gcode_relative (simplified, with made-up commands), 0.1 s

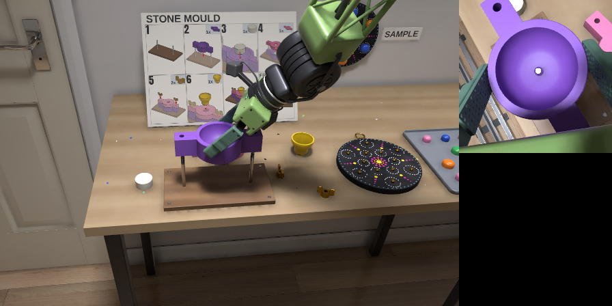R 761 81 141, 50 42 -76, 65 -76 1, 95. Base. Camera 216 464 605, 63 -48 -60, -59 -81 3

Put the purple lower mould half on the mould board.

G91 G1 X0.2 Y0.0 Z-2.6 A0.0 B0.0 C0.0 S85.3
